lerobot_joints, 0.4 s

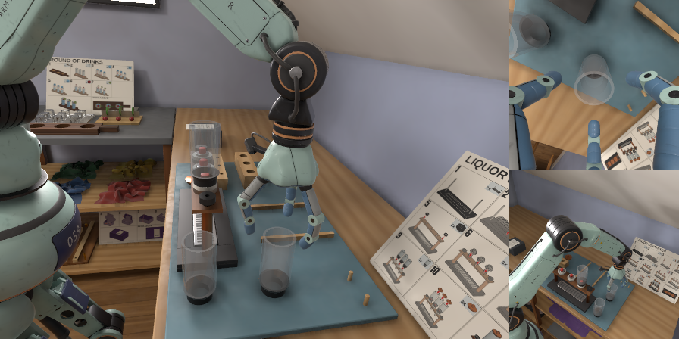R joints 25 30 91 4 53 -27, 480 -226 156, 0 0 -100, 100 0 0, 88, tips 0 -52 146, 45 26 147, -45 26 146. Torso joints 284. Base. Camera 328 -634 449, 21 89 -41, 98 -20 7
{"j1.pos": 24.8, "j2.pos": 30.0, "j3.pos": 90.8, "j4.pos": 3.6, "j5.pos": 52.7, "j6.pos": -26.6, "grip.pos": 62, "thumb_x.pos": 0.0, "thumb_y.pos": -52.2, "thumb_z.pos": 146.1, "index_x.pos": 44.8, "index_y.pos": 25.9, "index_z.pos": 146.6, "middle_x.pos": -44.9, "middle_y.pos": 25.8, "middle_z.pos": 146.4, "t1.pos": 284.3, "forward.pos": 0.0, "left.pos": 0.0, "turn_left.pos": 0.0}

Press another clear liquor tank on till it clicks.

{"j1.pos": 24.7, "j2.pos": 32.0, "j3.pos": 91.9, "j4.pos": 3.7, "j5.pos": 49.6, "j6.pos": -26.7, "grip.pos": 45, "thumb_x.pos": 0.0, "thumb_y.pos": -39.2, "thumb_z.pos": 146.2, "index_x.pos": 34.8, "index_y.pos": 19.9, "index_z.pos": 146.5, "middle_x.pos": -33.2, "middle_y.pos": 19.4, "middle_z.pos": 146.5, "t1.pos": 284.3, "forward.pos": -0.1, "left.pos": 0.0, "turn_left.pos": 0.0}
